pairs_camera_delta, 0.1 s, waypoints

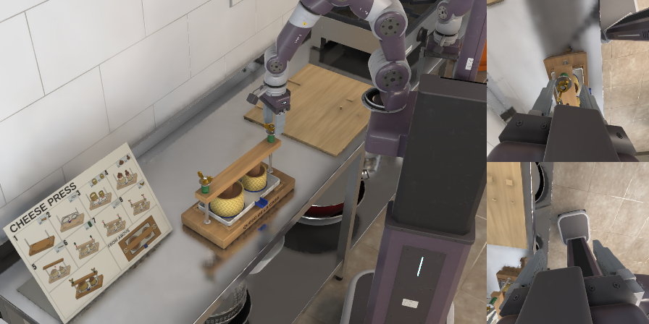R 608 -275 1986, 0 77 64, 96 18 -21, 94. L 91 -112 1894, 0 77 64, 51 55 -66, 50. Base. Camera 1361, 0 -77 -64

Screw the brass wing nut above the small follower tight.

R: position x=+0 y=+0 z=+1 | L: position x=+20 y=+0 z=+0 rotation rx=-0.1 ry=+0.0 rz=-0.2 | base forward=+1 left=+0 turn_left=+0.0
